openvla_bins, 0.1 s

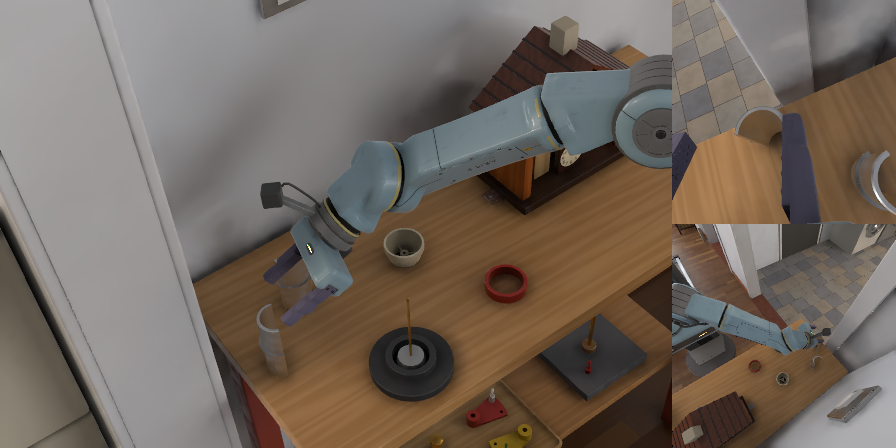R -77 67 1242, -72 64 27, -34 -66 67, 63. Camera 1080, -9 -68 -72

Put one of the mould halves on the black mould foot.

127 134 134 128 131 132 223
